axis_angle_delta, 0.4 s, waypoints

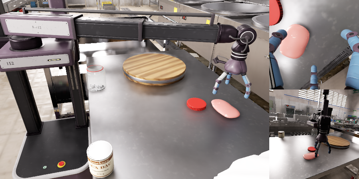R 461 900 69, 0 0 -100, -3 100 0, 131, tips 0 -74 147, 64 37 147, -64 36 147. Camera 1130 309 529, -84 19 -51, 22 98 0

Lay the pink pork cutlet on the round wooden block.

position: 3.2 -1.9 0.0; rotation: -0.02 -0.01 -1.00 0.5; gripper: 13.1; thumb: 0.0 0.0 0.0; index: 0.0 0.0 0.0; middle: 0.0 0.0 0.0
